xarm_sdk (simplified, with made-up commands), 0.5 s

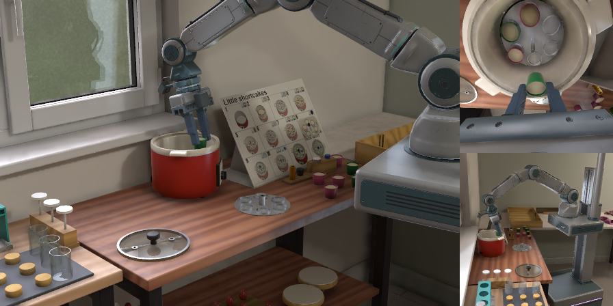R 642 92 831, -28 1 -96, -5 -100 1, 34. Base. Camera -368 1485 1343, 53 -79 -31, -83 -55 -1
arm.set_servo_cartesian([641.6, 92.0, 830.7, 179.6, 16.3, -2.8])
arm.set_gripper_position(262)
base.move(0.0, 0.0, 0.0)

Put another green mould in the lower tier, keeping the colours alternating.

arm.set_servo_cartesian([640.3, 92.7, 753.2, 179.5, 16.4, -3.3])
arm.set_gripper_position(249)
